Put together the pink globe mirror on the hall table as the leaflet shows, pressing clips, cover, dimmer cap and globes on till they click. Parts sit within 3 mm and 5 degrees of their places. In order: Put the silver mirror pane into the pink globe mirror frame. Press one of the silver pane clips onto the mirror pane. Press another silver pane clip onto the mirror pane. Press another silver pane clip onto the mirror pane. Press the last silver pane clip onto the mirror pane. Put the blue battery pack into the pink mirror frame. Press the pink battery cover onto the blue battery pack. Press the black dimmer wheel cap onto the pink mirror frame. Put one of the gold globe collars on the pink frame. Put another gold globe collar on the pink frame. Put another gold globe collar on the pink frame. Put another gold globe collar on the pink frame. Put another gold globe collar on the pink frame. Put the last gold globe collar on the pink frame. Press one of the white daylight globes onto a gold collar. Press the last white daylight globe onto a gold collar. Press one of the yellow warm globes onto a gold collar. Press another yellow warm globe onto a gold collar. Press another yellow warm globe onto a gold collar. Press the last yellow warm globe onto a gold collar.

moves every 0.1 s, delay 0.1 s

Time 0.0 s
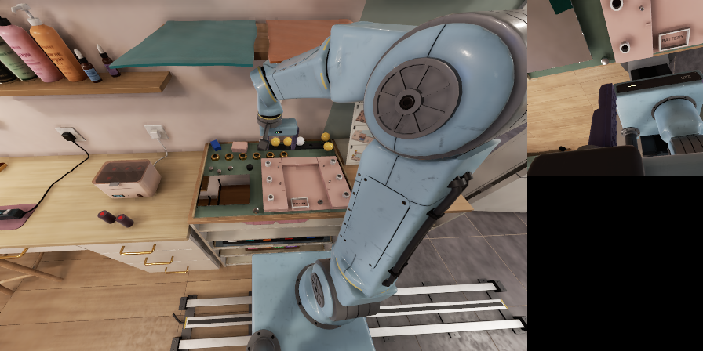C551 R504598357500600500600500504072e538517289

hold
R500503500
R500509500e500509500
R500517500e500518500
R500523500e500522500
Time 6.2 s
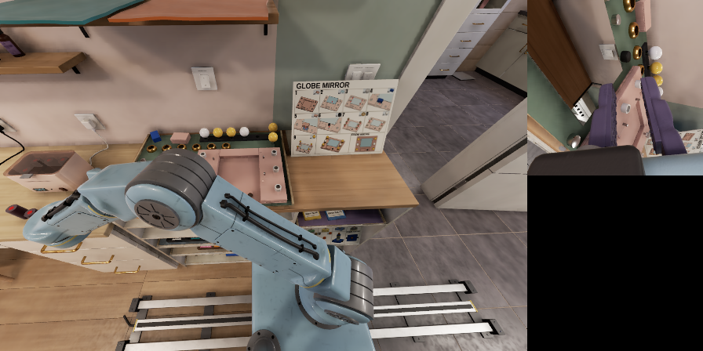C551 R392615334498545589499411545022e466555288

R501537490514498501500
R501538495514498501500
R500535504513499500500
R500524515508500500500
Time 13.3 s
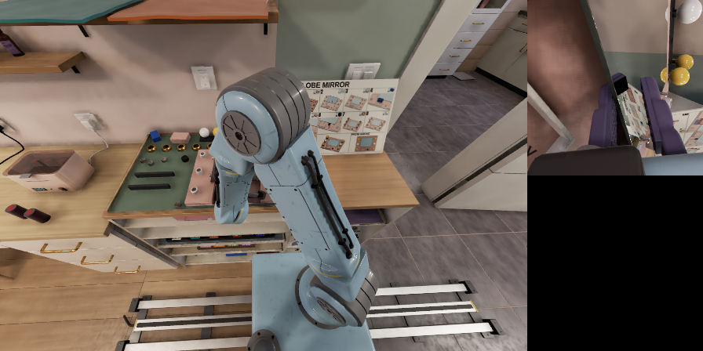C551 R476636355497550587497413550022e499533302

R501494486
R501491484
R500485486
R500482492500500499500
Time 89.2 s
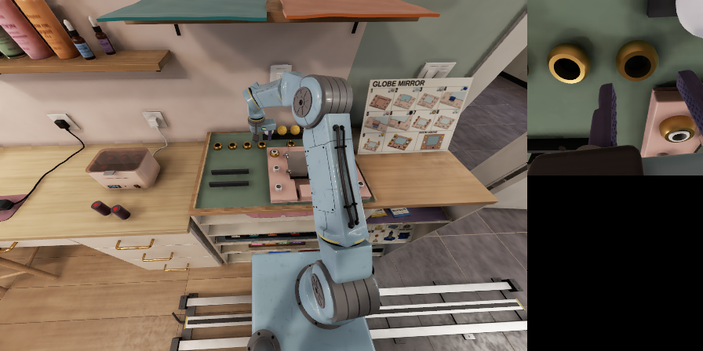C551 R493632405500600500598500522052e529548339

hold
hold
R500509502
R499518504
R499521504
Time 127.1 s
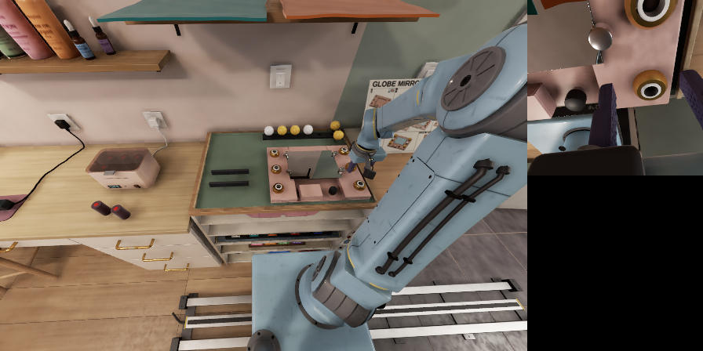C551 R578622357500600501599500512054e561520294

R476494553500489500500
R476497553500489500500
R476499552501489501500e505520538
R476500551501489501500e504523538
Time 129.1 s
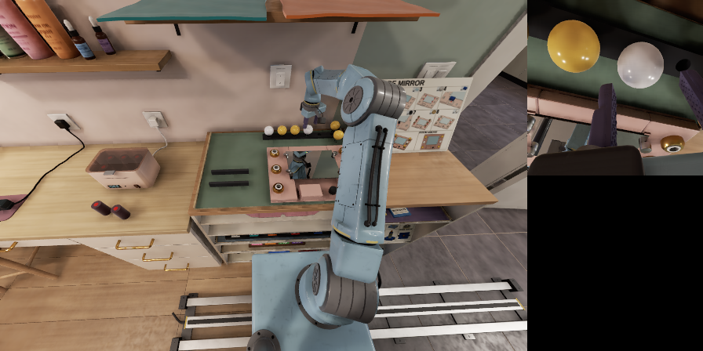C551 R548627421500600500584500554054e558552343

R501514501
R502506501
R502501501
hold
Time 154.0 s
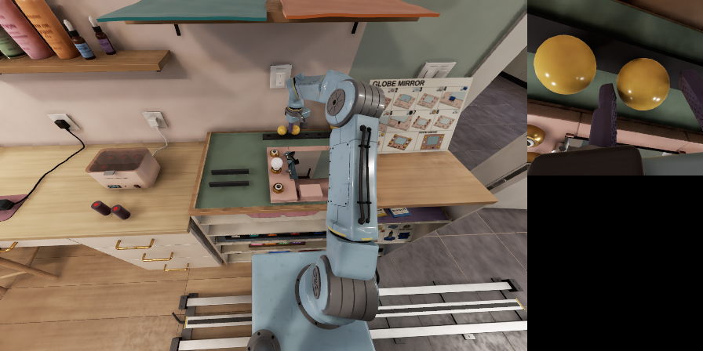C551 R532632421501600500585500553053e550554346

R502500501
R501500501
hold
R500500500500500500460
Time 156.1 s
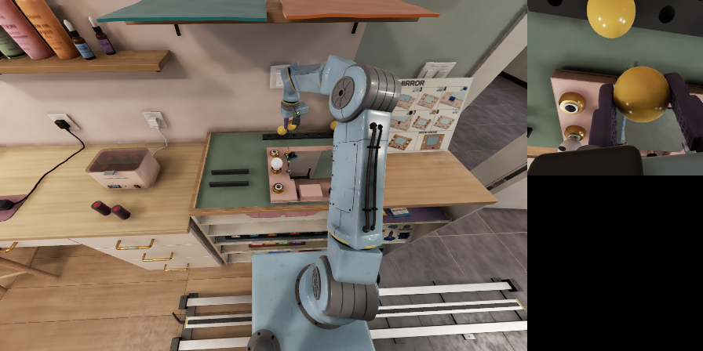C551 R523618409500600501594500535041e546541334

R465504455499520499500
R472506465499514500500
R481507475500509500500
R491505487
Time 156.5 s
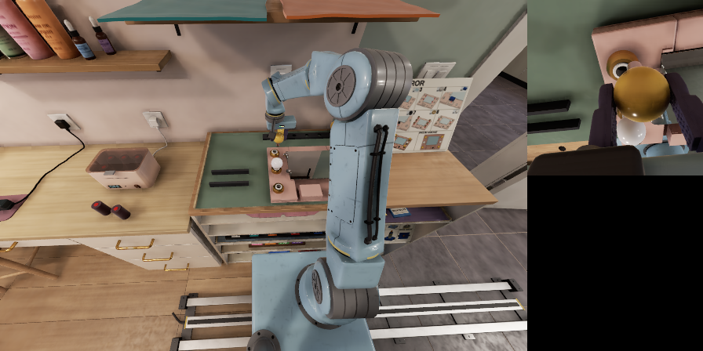C551 R509619390500600500600500508041e539533323

R497501496
hold
R500500500
hold
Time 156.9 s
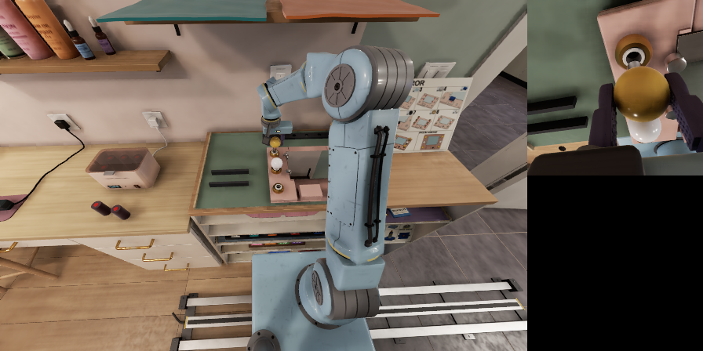C551 R506620387500600501600500504041e538531321

R500503501
R500505502
R500505502
R500505501
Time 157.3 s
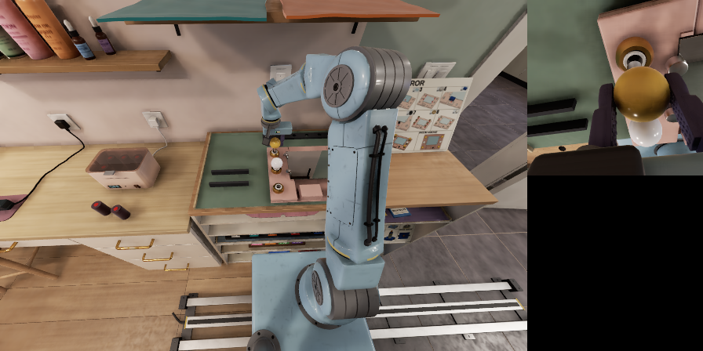C551 R506622387500600500600500504041e538532322

R500506500
R500506500
R500505500
R500506500
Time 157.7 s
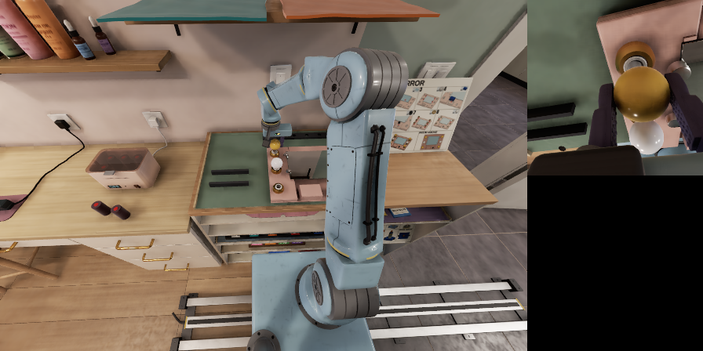C551 R506624387501600501600499504041e537533323

R500506500
R500505500
R500506500
R500506500
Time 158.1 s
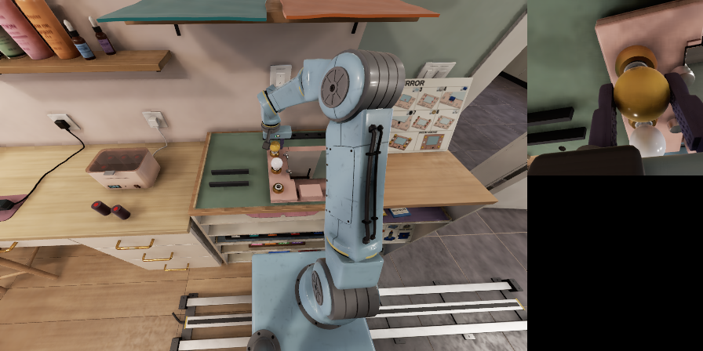C551 R507627387500600501600499504041e537533324

R499504500
R499502500
R499500500
hold
hold
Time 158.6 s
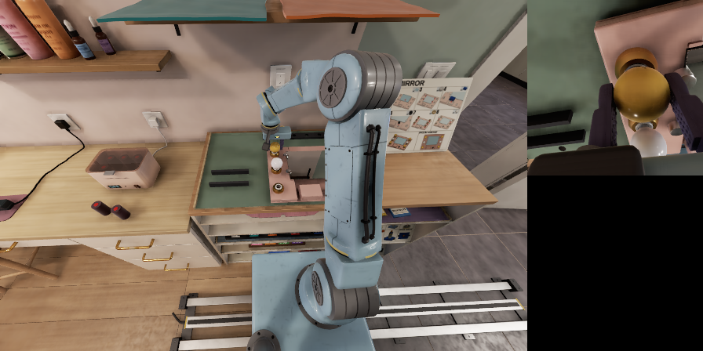C551 R506627387502600501600498504041e537534324

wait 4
R499500500500500501514
R499500500500500501506
hold
hold
R499500500
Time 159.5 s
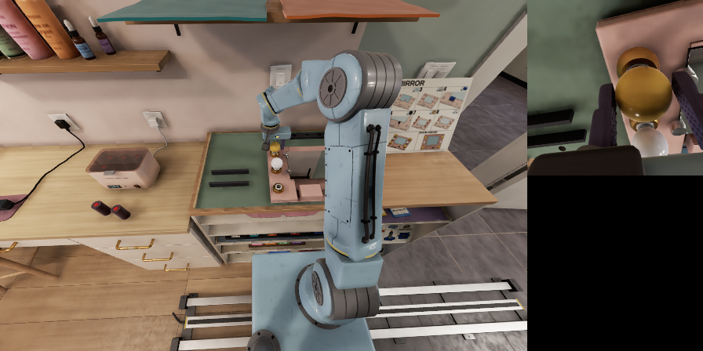C551 R506627387501600501600499504047e537534324

R498499500
R498492500
R499478501
R503472511502500500506
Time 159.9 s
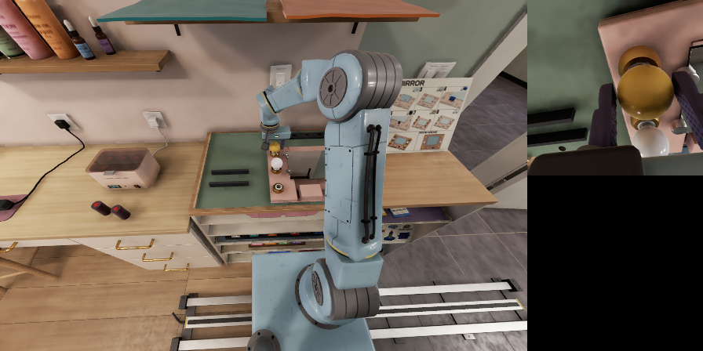C551 R506625387501600501600499504047e537533322

R511481535505500501500
R517495554508500501500e509518524
R520504561509501501500
R518507556509501501500
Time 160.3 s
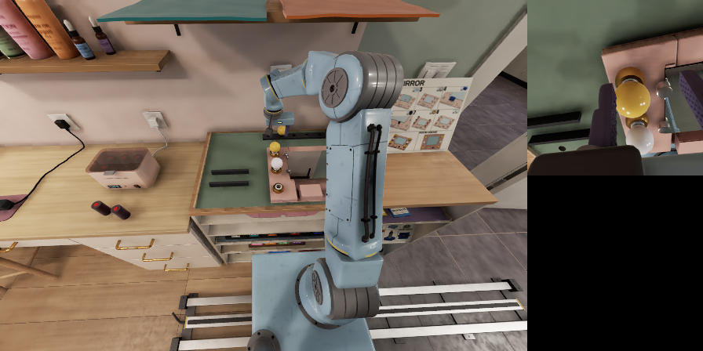C551 R509618401500600507600500504053e539536327

R514511544506500501500
R509511529504500500500
R504507513
R500503503
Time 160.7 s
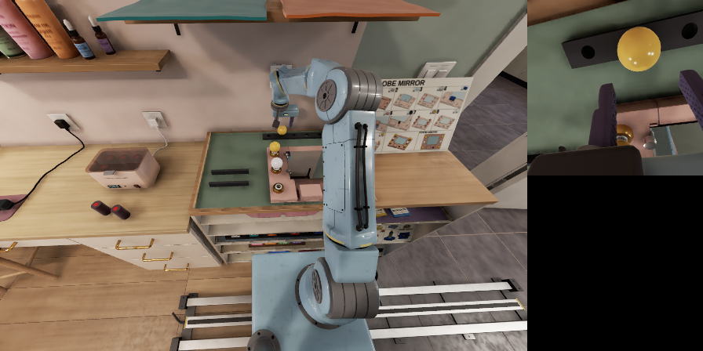C551 R516621420499599516600500504053e540545337

hold
hold
R500511504
R499523508
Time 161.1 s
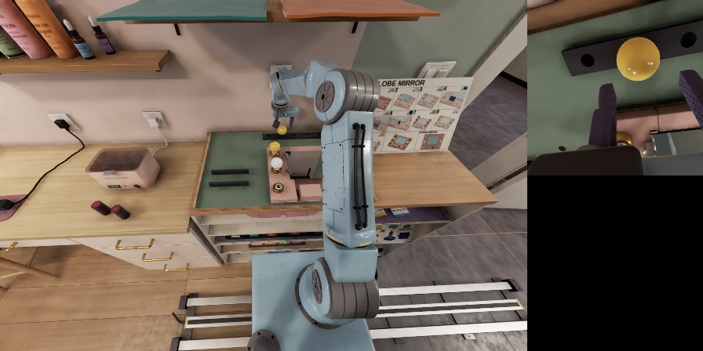C551 R516622421500599517600500504053e540546338

R499528508
R500523505
R502513503
R503506502
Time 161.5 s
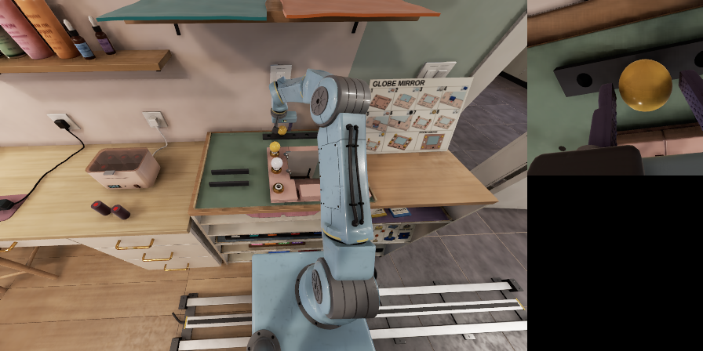C551 R516632423500599517600500504053e540551343

hold
hold
R500500500500500500460
R500499500500500500460
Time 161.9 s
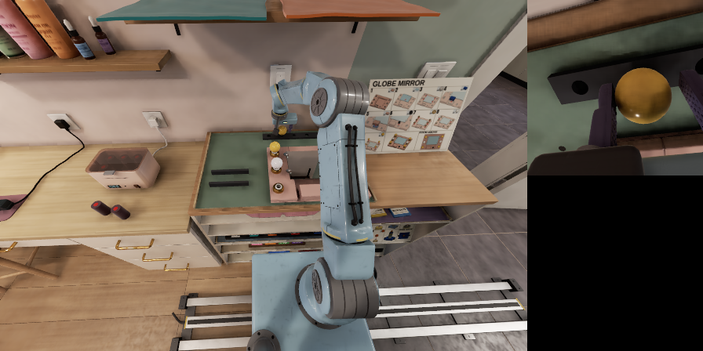C551 R516634424500599517600500504053e540551343

R500500500500500500460
R500500500500500500460
R500500500500500500490
R500500500500500500490
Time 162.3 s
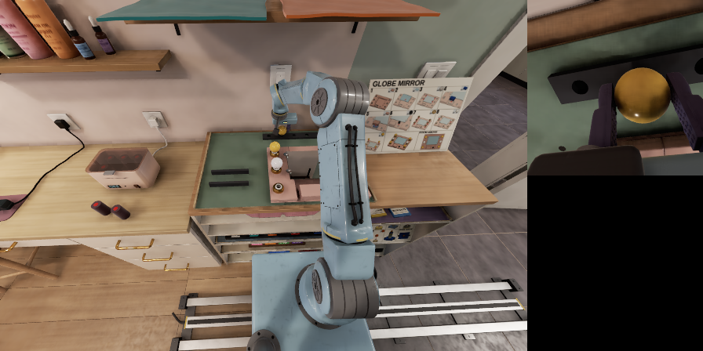C551 R516633424500599517600500504042e540551343

R500500500500500500490
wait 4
R500486494
R499470487
R498458475
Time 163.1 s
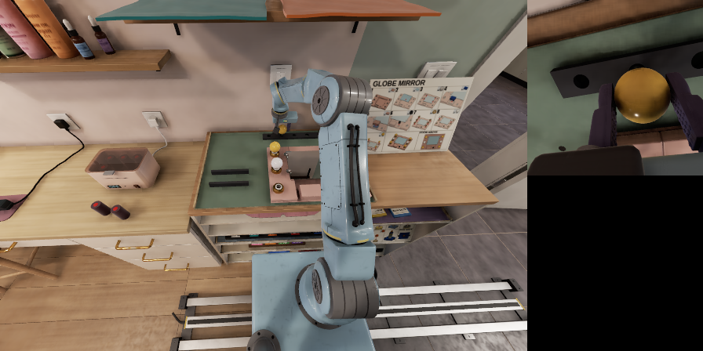C551 R516629422499598517600500504042e540550342

R497455465
R496460454
R494469448
R493479443
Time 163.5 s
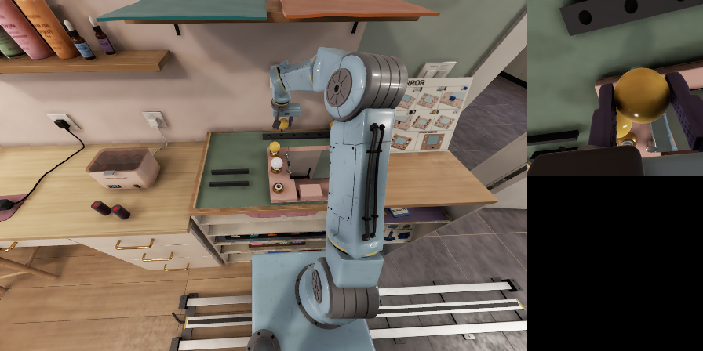C551 R515612405499598518600500504042e541535327

R493488440
R493496437
R493500436500499499500
R493506439
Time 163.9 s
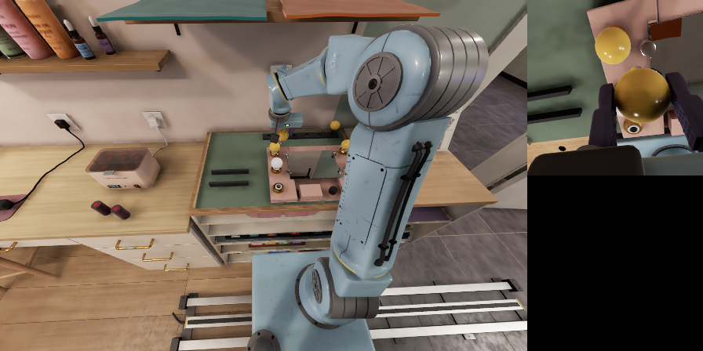C551 R512607379499598518600500503042e541522305

R493512439
R494518443
R494524446
R496524458
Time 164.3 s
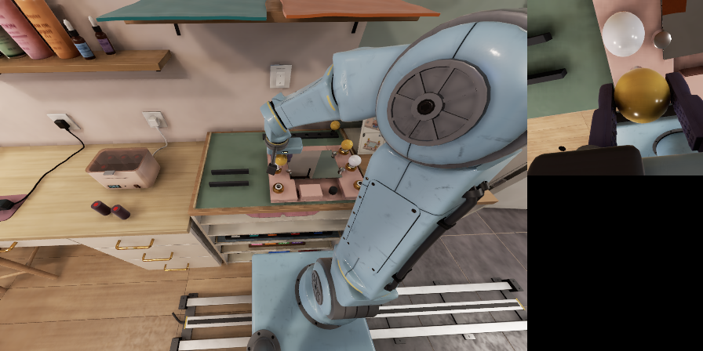C551 R509613353499598518600500504042e539516286

R498519473
R499511487
hold
hold
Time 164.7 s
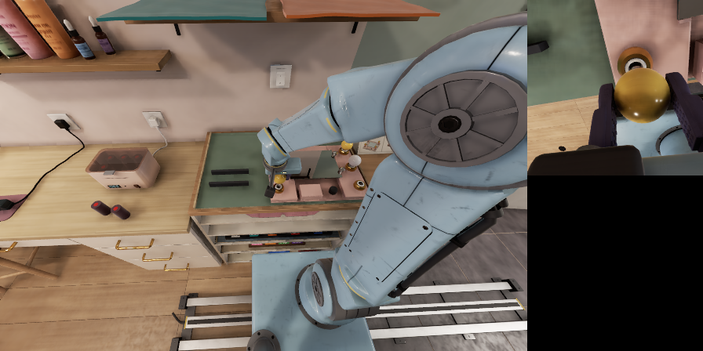C551 R508620343499598518600500504042e539516281

hold
hold
R500502500498500500500
R499505500497500500500
R499506500497500501500
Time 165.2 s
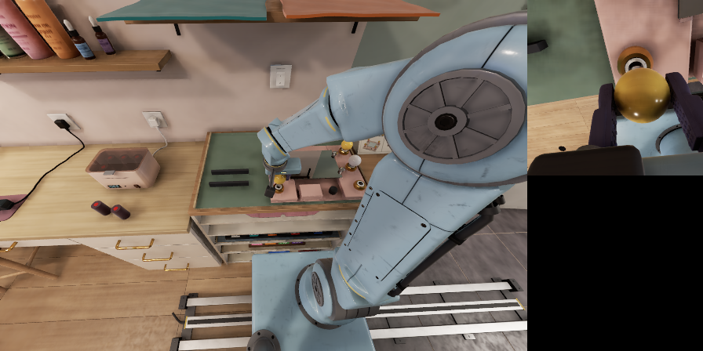C551 R508620343499599516600500504042e539516281

R500505500
R501505500500500500500
R500506500
R500506499
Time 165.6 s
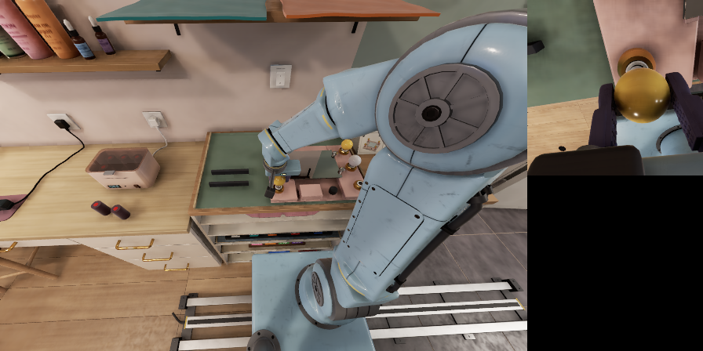C551 R508623343499599514600501504042e539516284

R500506500
R500506500
R500505500
R500505500
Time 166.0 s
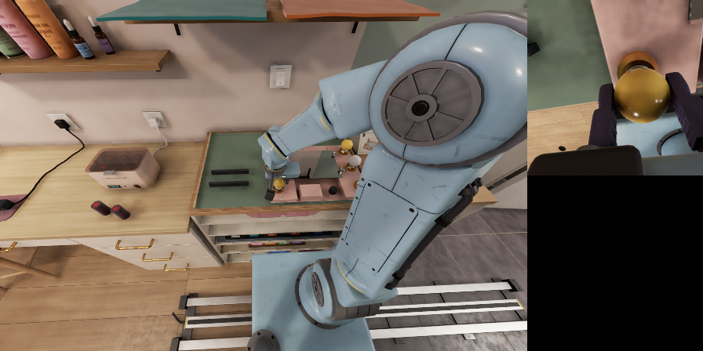C551 R508626343499599514600501504042e538517286

R499506500
R499504500
R499501500
hold
R499500499
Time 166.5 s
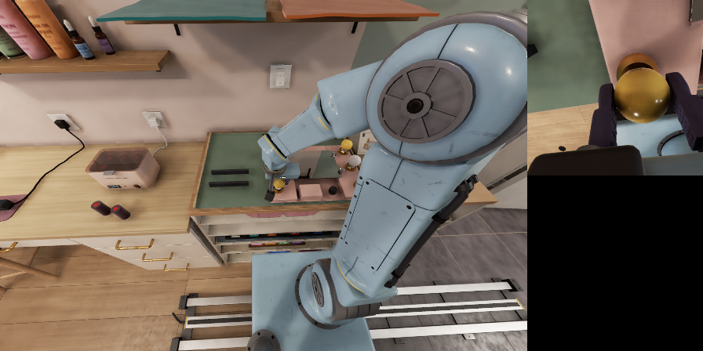C551 R508626343499599514600501504042e538517287

hold
hold
R500500500
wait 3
R500500500500500500515
R500500500500500500506
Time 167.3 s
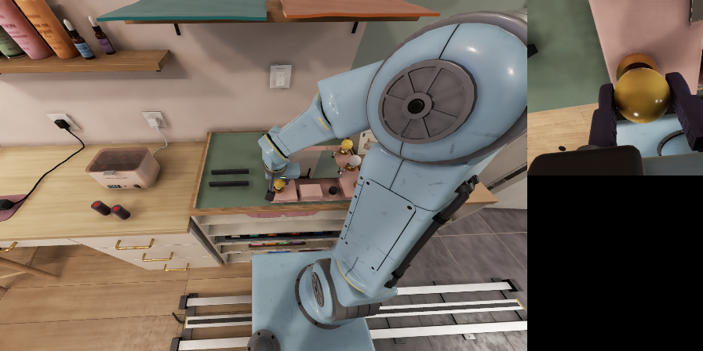C551 R508626343499599514600501504042e538517287

hold
hold
R500500500
R499499500
R497497499
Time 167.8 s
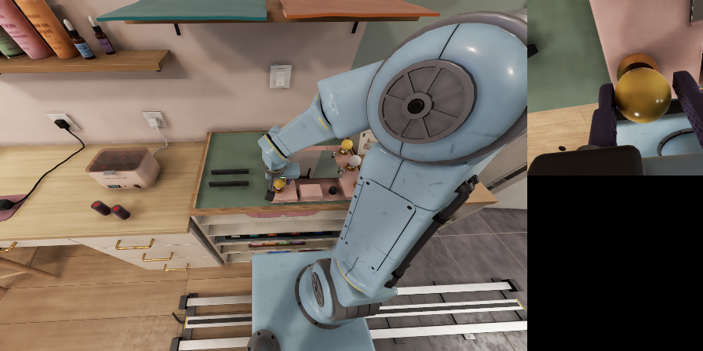C551 R508626343499599514600501504048e538517287

R498485499
R501473502500500500505
R515477518501500500500
R530489536502500500500
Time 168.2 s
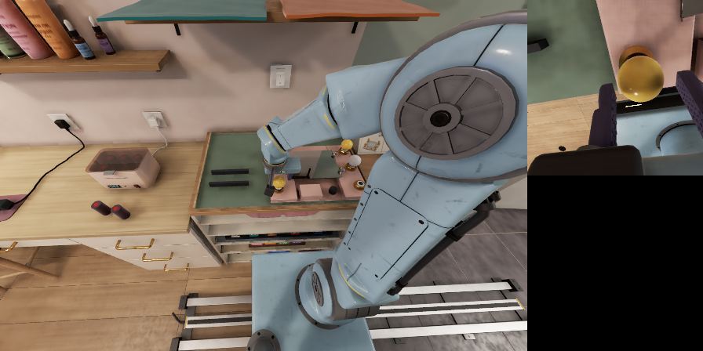C551 R508619344499599515600501504053e539516282

R539497546502500500500
R539499546502500500500
R539500546502500500500
R541501548503500500500
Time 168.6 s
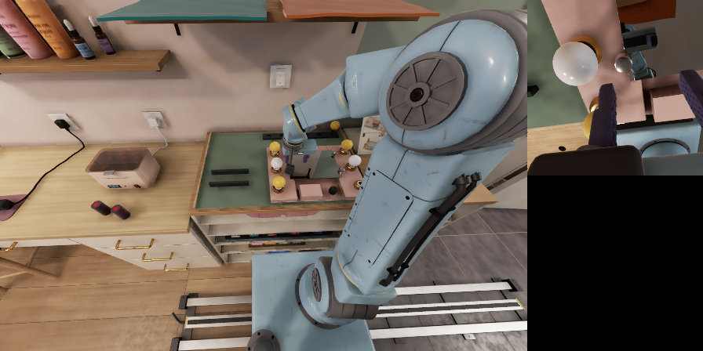C551 R527617366499598518600501504053e544518293

R540500546503500500500
R541500547503501500500
R541500548503501500500
R540500548503500500500
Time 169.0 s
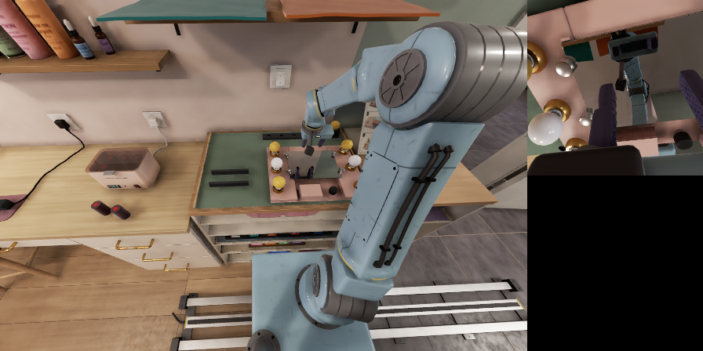C551 R543617384499598521600500504053e549522303

R539500546503500500500
R540501546503500500500
R541502548503501500500
R540503546503501500500
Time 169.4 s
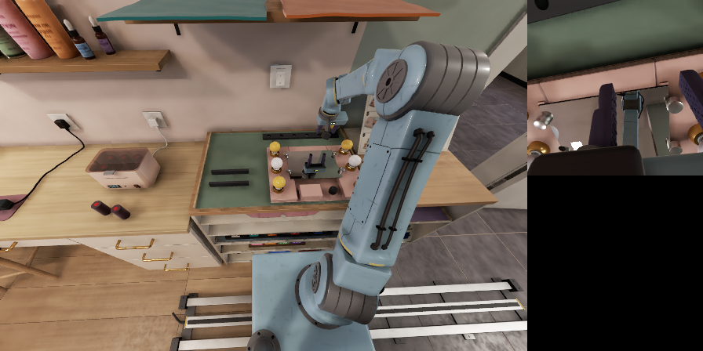C551 R560617404499597524600500504053e557530317

R540505546503500500500
R538507544503500501500
R529510535503500501500
R521511525
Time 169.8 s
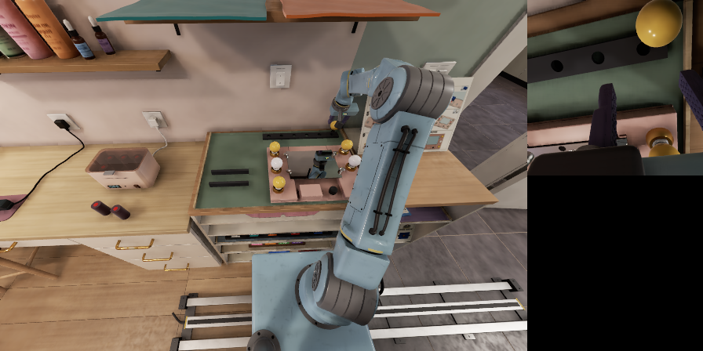C551 R577620424498596528600500504053e566542331

R510507513
hold
R500500500
hold
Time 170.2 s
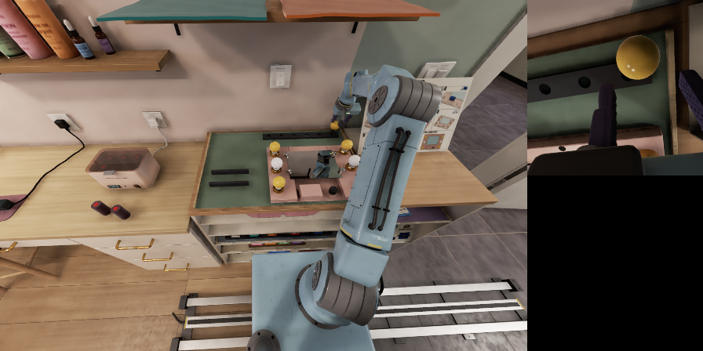C551 R581622428498596529600500504053e570549337

R499501501
R499509506
R500520511
R500525512500501500500
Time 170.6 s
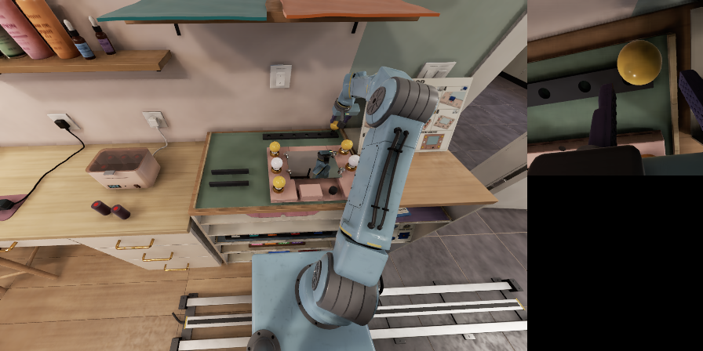C551 R581627431498596529600500505053e570552339

R499522509
R501513505
R503506501
hold
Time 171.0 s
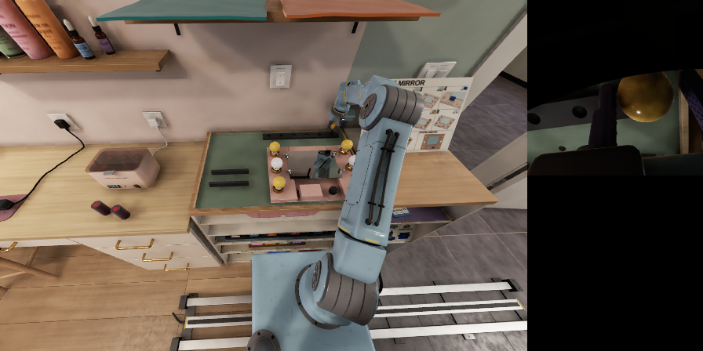C551 R581633433499596529600500504053e570556342

R501500500
R500500500500500500460
R500500500500500500460
R500500500500500500460
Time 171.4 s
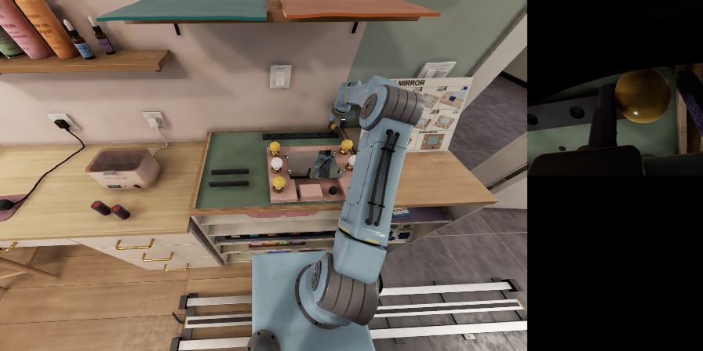C551 R582633433499596529600500504047e571556342

R500500500500500500490
R500500500500500500490
R500500500500500500490
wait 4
R500484499
R500467497
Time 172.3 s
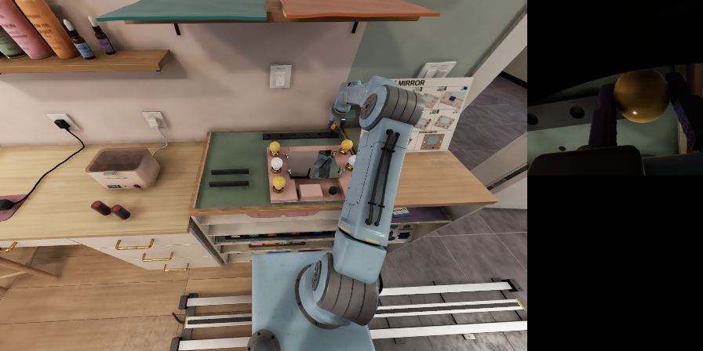C551 R582633433499596529600500504042e571556342

R500453490e499479483
R500451481e499473475
R501459464500499500500
R500473449
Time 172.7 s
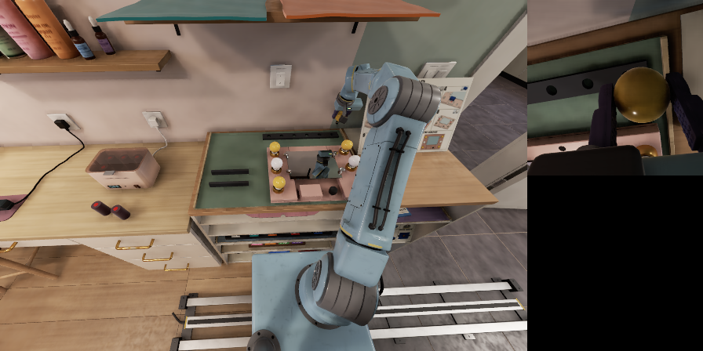C551 R582616429499596529600500503042e570547335

R500486442
R500493439
R500497439499500499500
R500499439
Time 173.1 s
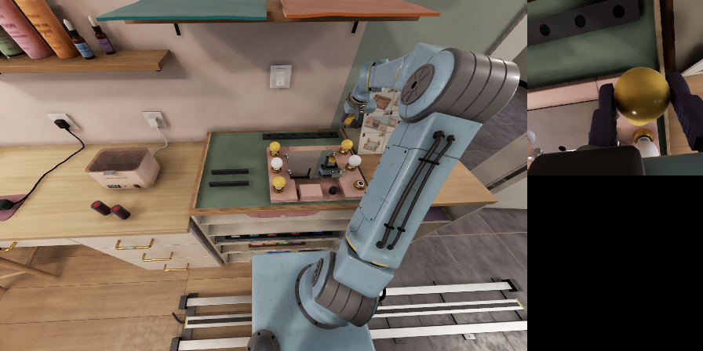C551 R582607405499595530600500504042e568530314

R501501439
R502503439
R501506437
R500509440
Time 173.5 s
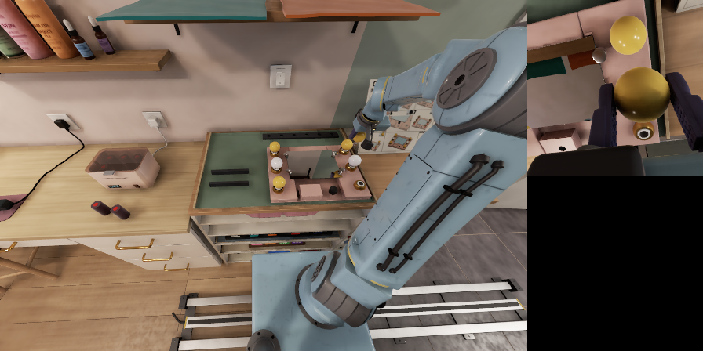C551 R583607377499595530600500504042e562520293

R501515441
R501520446
R501525462
R501524478
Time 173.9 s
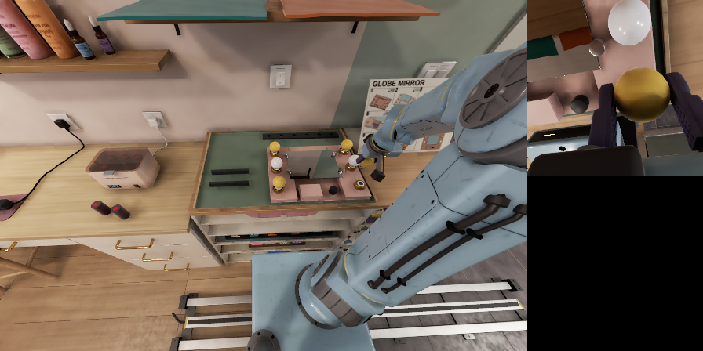C551 R583614350499595530600500504042e553515278

R501515492
R500505497
hold
hold
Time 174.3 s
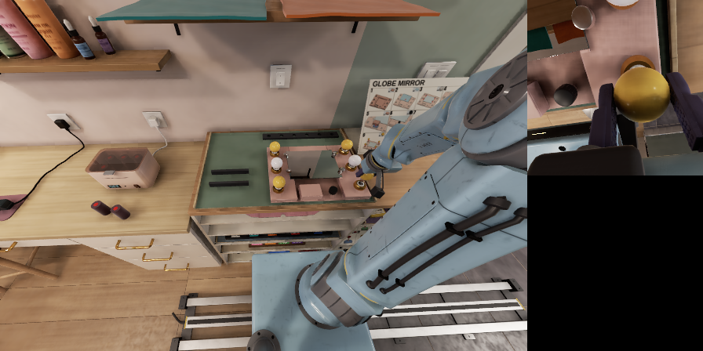C551 R583620346499596529600500504042e555516278

R500501500
R500503499
R501505498
R501505498
R500505499
